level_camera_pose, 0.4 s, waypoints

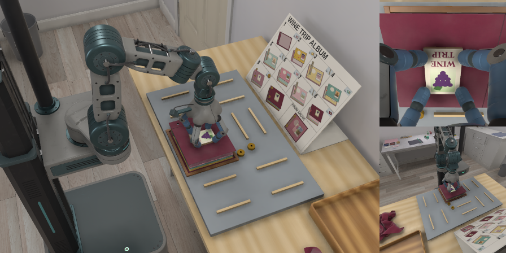R 38 1020 884, 0 100 0, 40 0 92, 63, tips 0 -41 155, 42 0 156, 0 41 156, -41 0 156. Base. Camera 1111, 0 74 67, 100 0 0
R510755471500600500540500592063t500500500i500500500m500500500r500500500 B500500500

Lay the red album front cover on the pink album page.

R510756471500600500540500592048t500525490i458500480m500460481r540500480
